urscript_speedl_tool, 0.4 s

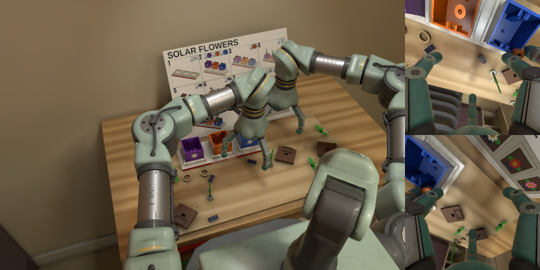R 217 762 773, 0 100 0, 89 0 46, 121, tips 0 -67 147, 60 34 147, -60 35 147. L 111 759 650, -2 100 -4, 40 4 92, 121, tips 0 67 147, 60 -34 147, -60 -34 147. Base. Camera 847, -2 73 69, 100 3 0

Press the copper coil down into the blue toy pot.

speedl(in_tool([0.000, 0.001, -0.006, 0.00, 0.00, 0.00]), a=5) # right
rq_move(32) # right
set_thumb([0.000, -0.004, -0.002]) # right
set_index([0.000, 0.000, 0.000]) # right
set_middle([0.000, 0.000, 0.000]) # right
speedl(in_tool([0.000, 0.001, -0.004, 0.00, 0.00, 0.00]), a=5) # left
rq_move(31) # left
set_thumb([0.000, 0.007, -0.001]) # left
set_index([0.000, 0.000, 0.000]) # left
set_middle([0.000, 0.000, 0.000]) # left
set_base([0.000, 0.000, 0.000])
